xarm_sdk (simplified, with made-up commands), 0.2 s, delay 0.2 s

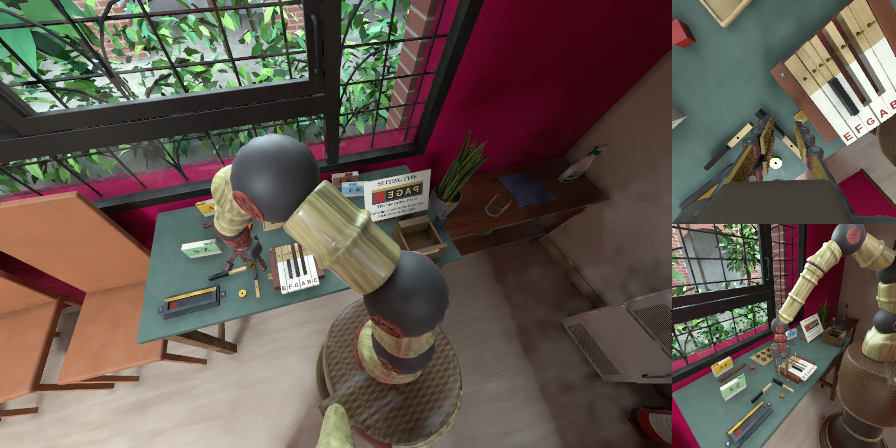R 487 238 73, 0 -1 -100, -78 -63 0, 32. Base. Camera 38 160 905, 47 -26 -84, -48 -88 0
arm.set_servo_cartesian([486.7, 238.3, 72.8, 179.8, -0.4, -51.0])
arm.set_gripper_position(204)
base.move(0.0, 0.0, 0.0)

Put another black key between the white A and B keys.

arm.set_servo_cartesian([525.8, 328.9, 63.9, 180.2, -0.1, -81.6])
base.move(-0.1, -0.1, 0.0)
